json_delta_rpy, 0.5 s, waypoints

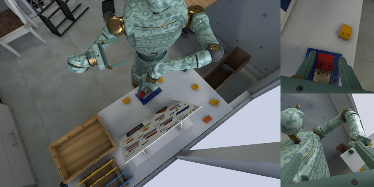R 428 -209 355, -26 96 -11, 94 22 -27, 110. L 543 -134 65, 30 -49 -82, -86 -52 0, 46. Base. Camera 898 -127 942, -38 -2 -93, 11 99 -7

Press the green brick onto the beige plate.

{"right": {"position": {"x": -0.5, "y": 0.6, "z": -0.6}}, "left": {"position": {"x": -7.7, "y": 21.0, "z": 30.0}, "rotation": {"roll": 0.2, "pitch": 0.1, "yaw": -6.2}}}
